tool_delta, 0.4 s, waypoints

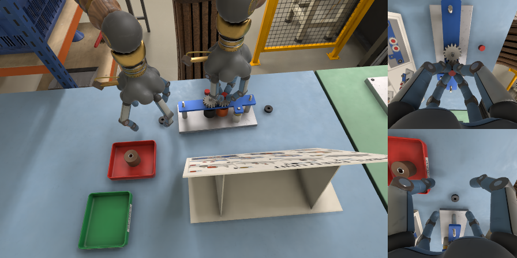R -159 551 406, 0 100 0, 60 0 80, 117, tips 0 -68 179, 68 0 179, 0 68 179, -68 0 179. L 79 513 445, 0 100 0, -78 0 63, 14, tips 0 16 178, 16 0 178, -1 -18 178, -18 0 178. Base. Camera 630, -3 85 52, 100 3 0

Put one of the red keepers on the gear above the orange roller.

R500500500500500499478t500510500i490500500m500491500r509500500 L500499510500501501486t500484490i477500485m499525485r526499483 B500500500
